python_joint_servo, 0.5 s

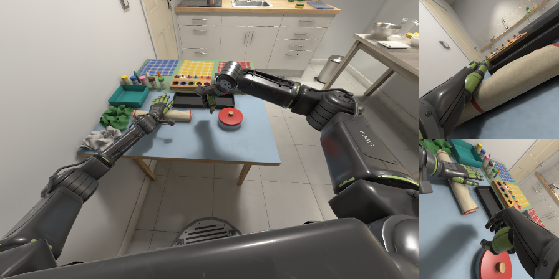R joints 82 30 -81 86 62 -63 35, 597 -78 97, 0 0 -100, 91 41 -1, 28, tips 15 25 125, 21 69 125, 4 69 125, -13 68 122, -27 71 109. L joints 50 26 -60 67 5 -26 58, 710 140 -14, 50 -15 -85, -84 13 -52, 30, tips 57 -104 74, 26 -143 97, 5 -153 102, -17 -145 98, -40 -123 86. Torso joints 337. Base. Camera 97 -10 518, 60 -9 -79, -14 -99 0
right.servo_j([1.424, 0.525, -1.416, 1.497, 1.082, -1.099, 0.613])
right.gripper.move(0.028)
right.move_thumb(0.015, 0.025, 0.125)
right.move_index(0.021, 0.069, 0.125)
right.move_middle(0.004, 0.069, 0.125)
right.move_ring(-0.013, 0.068, 0.122)
right.move_little(-0.027, 0.071, 0.109)
left.servo_j([0.881, 0.451, -1.044, 1.167, 0.083, -0.452, 1.004])
left.gripper.move(0.030)
left.move_thumb(0.057, -0.104, 0.074)
left.move_index(0.026, -0.143, 0.097)
left.move_middle(0.005, -0.153, 0.102)
left.move_ring(-0.017, -0.145, 0.098)
left.move_little(-0.040, -0.123, 0.086)
torso.move(0.337)
base.move(0.000, 0.000, 0.000)

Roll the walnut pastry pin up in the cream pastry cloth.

right.servo_j([1.423, 0.524, -1.416, 1.494, 1.083, -1.098, 0.611])
right.move_index(0.021, 0.069, 0.126)
right.move_ring(-0.013, 0.069, 0.122)
left.servo_j([0.917, 0.415, -1.066, 1.076, 0.114, -0.404, 0.983])
left.move_thumb(0.056, -0.104, 0.074)
left.move_index(0.026, -0.143, 0.098)
left.move_ring(-0.018, -0.144, 0.098)
left.move_little(-0.039, -0.123, 0.085)
